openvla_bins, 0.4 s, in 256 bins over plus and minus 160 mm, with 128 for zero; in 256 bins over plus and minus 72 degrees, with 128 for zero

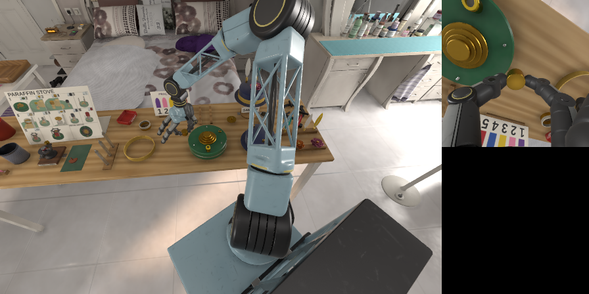R -191 -86 984, -4 62 78, -87 36 -33, 25, tips 0 -25 175, 30 122 159, 0 24 177, -30 122 159. Base. Camera 871, 0 -61 -79

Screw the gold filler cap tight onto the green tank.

165 143 116 129 84 73 18 128 128 128 128 128 128 128 128 128 128 128 128 128 128 128
